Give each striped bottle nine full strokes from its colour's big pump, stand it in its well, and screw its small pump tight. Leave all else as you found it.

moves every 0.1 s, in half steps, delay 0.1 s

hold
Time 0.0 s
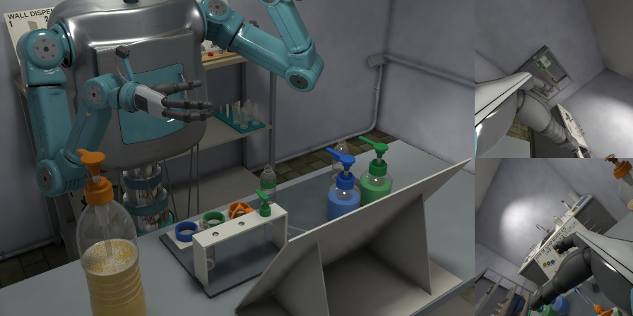C528 R480592489597498522523510403096t515488623i524605624m506606625e389652514 L570546550562492422421500438096t515512623i521394624m504394625e546615593

hold
Ri501500500
Ri502500500m501500500
Rm502500500
Rm502500500
hold
Ri501500500
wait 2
L500490500
L500472500
L500464500
L500468500
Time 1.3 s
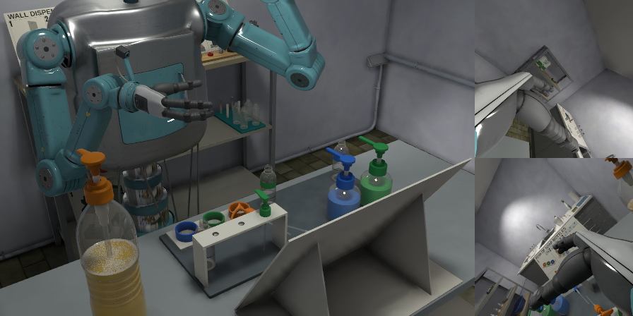C528 R480592489597498522523510403096t515488623i524605624m506606625e389652514 L570542550562492422421500438096t515512623i521394624m504394625e547611590

L500480500
L500492500
L500498500
hold
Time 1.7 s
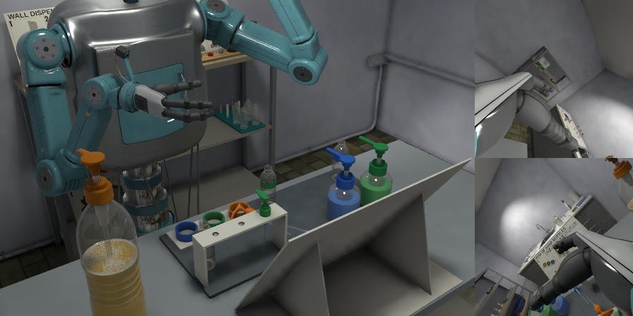C528 R480592489597498522523510403096t515488623i524605624m506606625e389652514 L570539550562492422421500438096t515512623i521394624m504394625e547608588

hold
B501502496
B504507486
B508514472
B513521458
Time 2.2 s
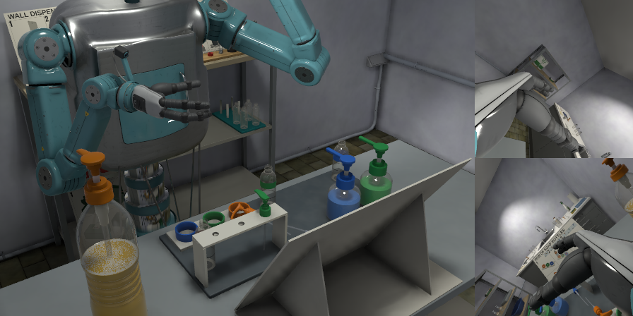C528 R478591487598498518518510402096t515488623i524605624m506606625e389652516 L571538544558491419419500442096t515512623i521394624m504394625e551608583

B517527447
B519531439
B521534433
B522535429
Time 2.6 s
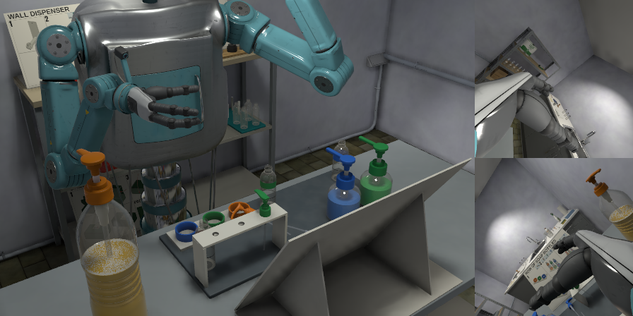C528 R475591478600498500500510400096t515488623i524605624m506606625e392652524 L576539517542492410409500458096t515512623i521394624m504394625e563608560

B523535428
B522534431
B520531436
B517528444
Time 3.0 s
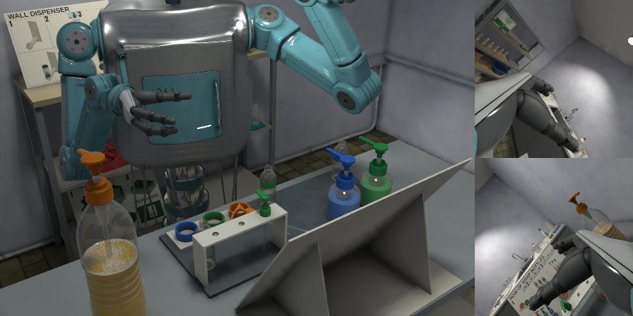C528 R468592470598498478478510403096t515488623i524605624m506606625e397652532 L576539485522492403402500478096t515512623i521394624m504394625e572608530

B514523454
B511517466
B506510479
hold
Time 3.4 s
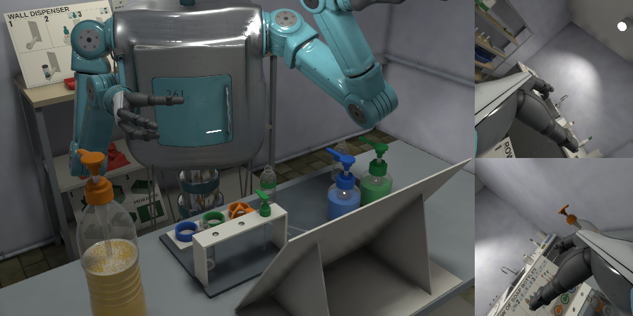C528 R464592465595498467468510406096t515488623i524605624m506606625e400652535 L573539469511492401401500489096t515512623i521394624m504394625e574608514

hold
hold
hold
hold
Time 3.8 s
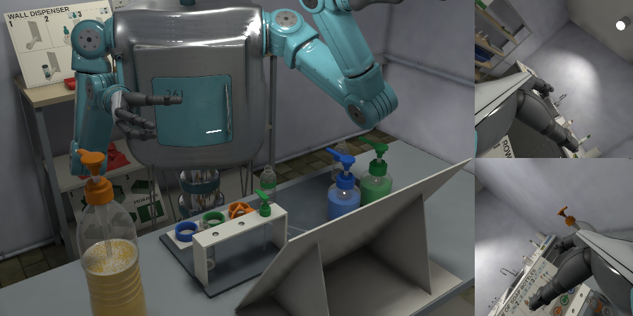C528 R463592466595498467468510406096t515488623i524605624m506606625e400652536 L572539470511492401401500489096t515512623i521394624m504394625e574608514

hold
R500504500501502502500i500498501 L496500500500502500500
R504522500504508507500t500505501i500491501m500494500e488500503 L477500489504508498500
R509544500506514513500t500511501i500486501m500488500e476498505 L453500476508516494500
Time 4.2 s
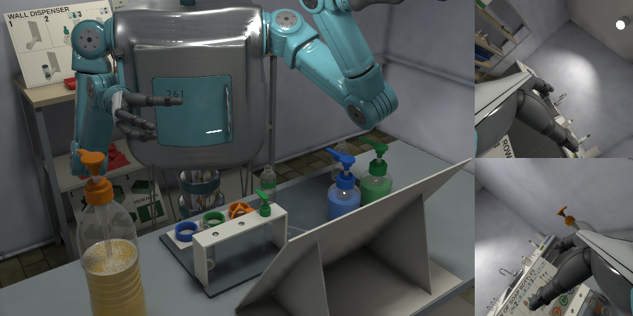C528 R464594466594501465465510407096t515489623i524603625m506605625e399652536 L570539469508493401400500492096t515512623i521394624m504394625e573608513

R509562500511520517500t500512501i500488500m500488500e486502511 L430500465512524492500
R512570501512522521500t500513500i500490499m500488500e500506513 L415502459514528491500
R515572499511524522500t500512500i500496500m500488500e500502509 L409502455515530490500
R515574499511524522500t500505500i500495500m500494500e500500500 L407502452515532490500
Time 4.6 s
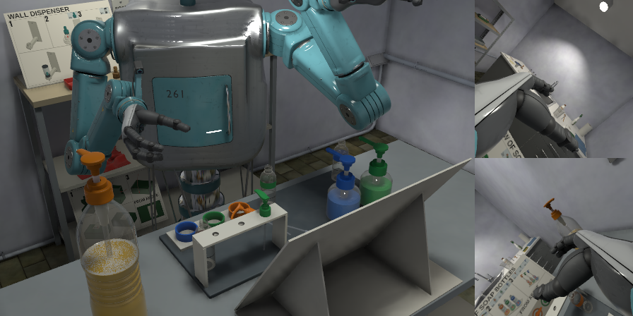C528 R466609465586517451449511415069t515505624i524588625m506589625e398652538 L552539460489503401401507511096t515512623i521394624m504394625e566605507

R515574499512524521500t500506500i500495500m500495500e508502498 L406500453515532490500
R514574497512524521500i500498500m500499500e514498491 L406500453515532490500
R514572497513524522500t500513499i500495500m500494499e511494481 L407500452515532490500
R515574499513524522500t500501500i500499500m500499500e522496485 L407502452515534490500
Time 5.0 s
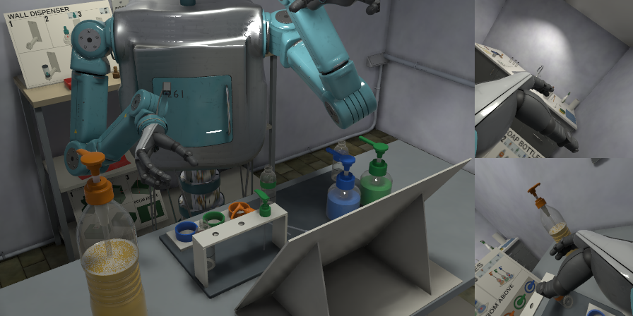C528 R469625464571534439433509426058t515511624i524584625m506585625e399652537 L531540450467516407407511535096t515512623i521394624m504394625e556601501

R515570499511524522500t500509500i500494500m500494500e535504499 L405504451515534490500
R515566499510522520500t500495500i500501500m500501500e541506507 L407510452514532491500
R513560498511518517500e539504508 L407516452514532491500
R511550499509516514500e535502508 L407522452514532491500e480482492
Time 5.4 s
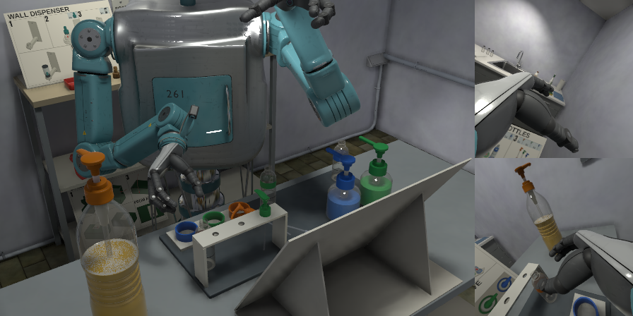C528 R471640464555548431421503439054t515513624i524582625m506583625e407653537 L510543440447528420419512558096t515512623i521394624m504394625e546598497

R508540498508514512500e529502504 L407526452514530491500e497474495
R506530499504510509500 L412528452514530491500e497470495
R504518500503506505500 L412530452515530490500e492468493
L409530451515532490500e489462492
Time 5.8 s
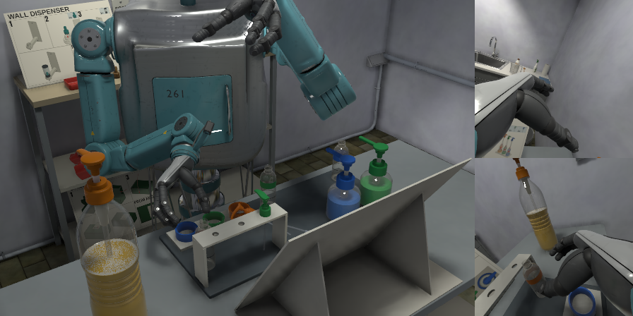C528 R472647464546554429416500446058t515510624i524583625m506584625e412653538 L489549430433541438435510576096t515512623i521394624m504394625e545592495

L409530451514532491500e490456494
L414528451514530491500e479452493
L423526455513526494500e463464492
L427524460511524495500
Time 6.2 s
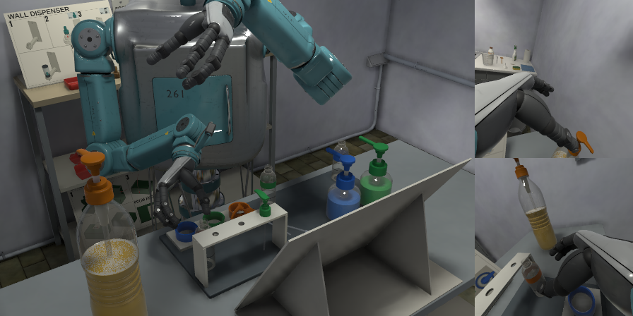C528 R472647464545554429416500446058t515510624i524583625m506584625e412653538 L470555421425551458454505589096t515512623i521394624m504394625e539582494

L439520465508520494500
L448516472506516495500
L460514477507514496500
L469510482505510497500
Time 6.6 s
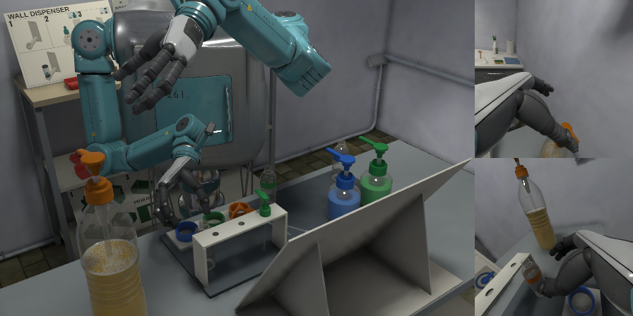C528 R472647464545554429416500446058t515510624i524583625m506584625e412653538 L458560415422557472467501594096t515512623i521394624m504394625e528578493

L483506488
hold
hold
hold
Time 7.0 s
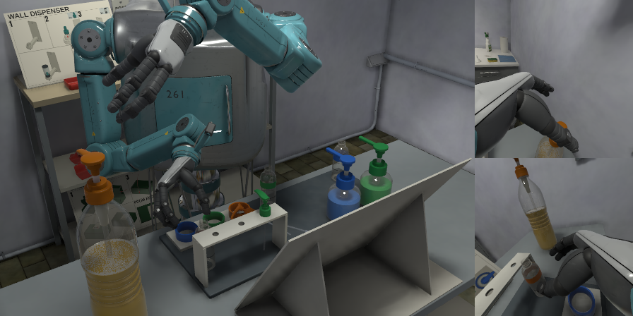C528 R472647464546554429416500446058t515510624i524583625m506584625e412653538 L455560414422557474468500595096t515512623i521394624m504394625e526577493

hold
Li499500500m500507500
Li497500500m500533494
Li495500500m501556473
Li495500500m502552456
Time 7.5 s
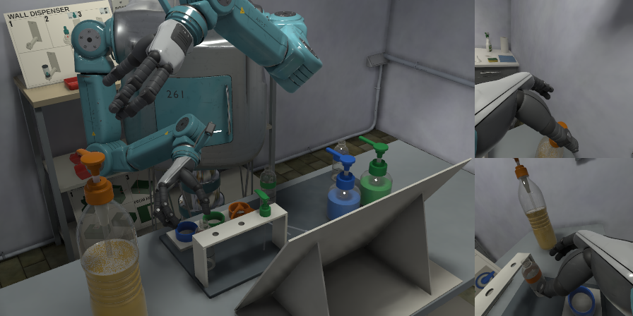C528 R472647464546554429416500446058t515510624i524583625m506584625e412653538 L455560414422557474468500595086t515512623i518394624m504427619e526577493

Lm502530460
Lm501509477
Lm500503491
Lm500500494
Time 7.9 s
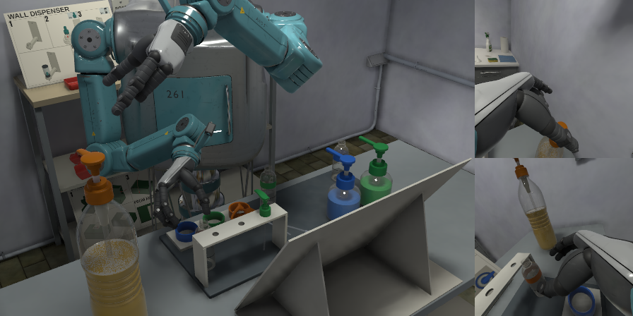C528 R472647464546554429416500446058t515510624i524583625m506584625e412653538 L455560414422557474468500595071t515512623i515395624m506457578e526577493

hold
hold
hold
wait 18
R513512485 Lt500498501i500508502
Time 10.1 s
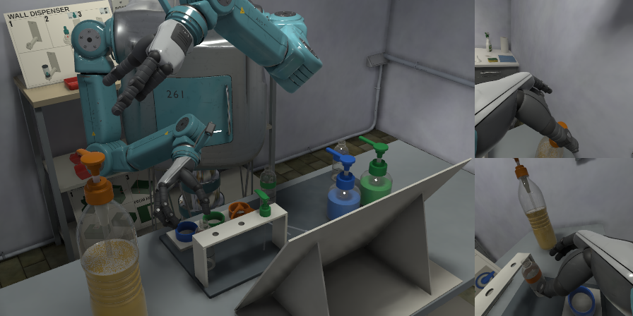C528 R472647464546554429416500446058t515510624i524583625m506584625e412653538 L455560414422557474468500595072t515512623i515395624m506456574e526577493

R524522471 Lt500495502i500510502
R525526465 Li500509501
R524524468t500504500i500497500m500498500 Lt500495501i500505500
R519520475t500506500i500495500m500495500 Lt500495500i500504500
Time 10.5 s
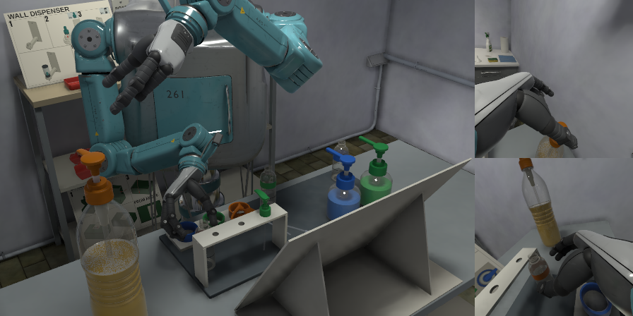C528 R477652457545554429416500446057t515511624i524583625m506583625e416652535 L456560414422557474468500595061t515507624i515405625m506456574e526577493

R514514482i500495500 Lt500495500i500505500
R508510489t500505500i500495500m500495500 Lt500496500i500505500
R505504493t500504500i500495500m500496500 Lt500496500i500505500
R503502496i500495500m500496500 Lt500496500i500505500
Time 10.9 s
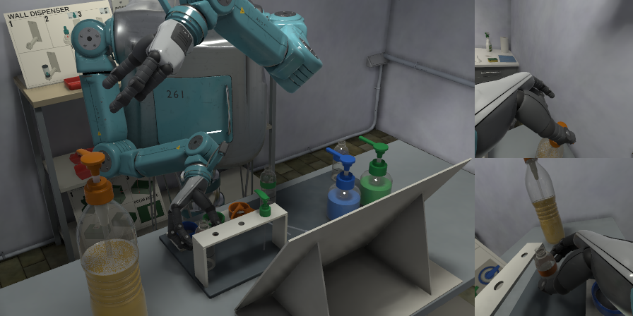C528 R480655454545554429416500446045t515517624i524576625m506577625e418651534 L455560414422557474468500595053t515501625i515411625m506456574e526577493

Rt500503500i500495500m500496500 Lt500496500i500505500
Rt500503500i500495500m500496500 Lt500496500i500505500
R500500500t500504500i500495500m500496500 Lt500496500i500505500
Ri500495500m500496500 Lt500496500i500505500
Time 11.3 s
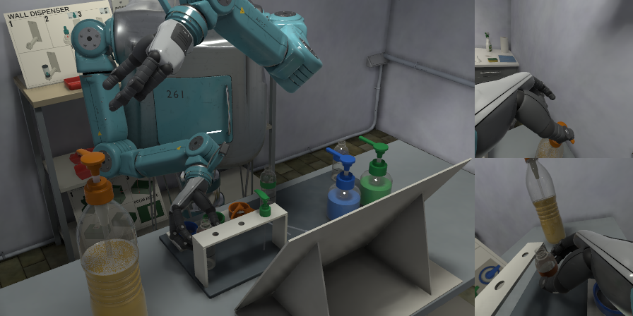C528 R480655454546554429416500446036t515520624i524571625m506573625e418651534 L455560414422557474468500595045t516496625i515417625m506456574e526577493

Rt500499500i499500500m500496500 Lt500496500i500505500
Ri500501500m500496500 Lt500496500i500505500
Rt499500500i500499500m500501500 Lt500496500i500505500
Rt500511498i500494499m500497499 Lt500496500i500505500
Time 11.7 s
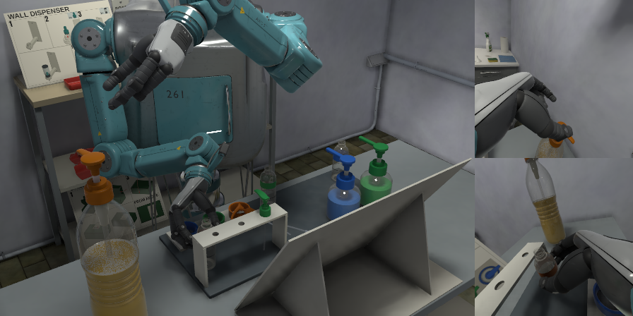C528 R480655454546554429416500446036t515519624i524571626m506570625e418651534 L455560414422557474468500595037t516492625i516423625m506456574e526577493

Rt501520496i499489497m500493497 Lt500496500i500505500
Rm500492497 Lt500496500i500505500
Rt502519496i499489497m500491497 Lt500496500i500505500
Rm500492498 Lt500496500i500505500
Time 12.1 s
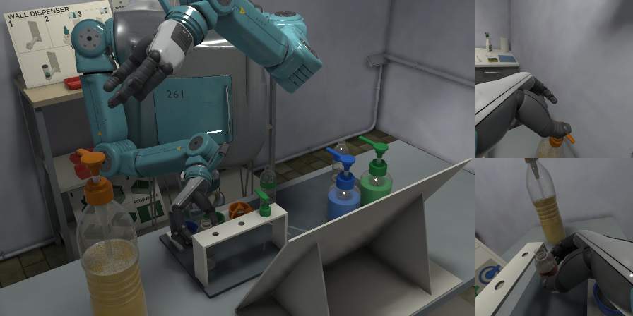C528 R480655454546554429416500446032t515522624i524568625m506569624e418651534 L455560414422557474468500595030t515487625i516429626m506456574e526577493

Lt500495500i500505500
Rt502520495 Lt499495500i499505500
Lt499495500i499505500
Lt500495500i500505500
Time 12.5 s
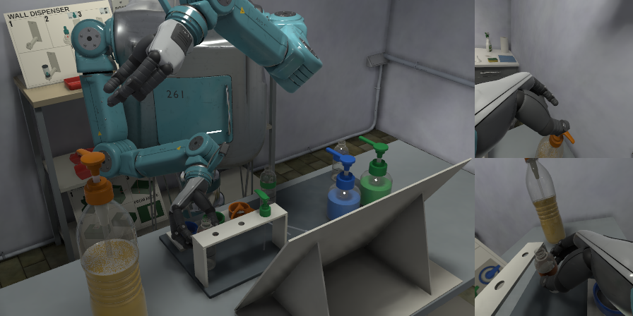C528 R480655454546554429416500446031t515522624i524568625m506569625e418651534 L455560414422557474468500595022t515482625i515434626m506456574e526577493

Lt500495500i500506500
R495494507 L496508497t500494500i500506500
R485484523e483502506 L488524493t500494500i500506500
R472468525503498501500 L478538486500502500500t500494500i501506500e496506500
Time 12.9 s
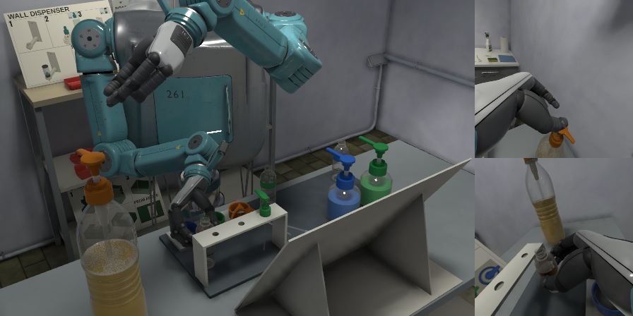C528 R478653456546554429416500446031t515522624i524568625m506569625e417652535 L454563413422557474468500595012t515476625i516441626m506456574e525578493

R458448505506494504500 L474546484t500494500i501506500e498504501
R451436482510490506500t503521495i498489498m500491497 L479546484t500494500i501506500e498506501
R444432463512488507500t503522494i498488497 L480544487t500494499i501505499e497504499
R438434455513488509500 L484536490t500494499e500502500
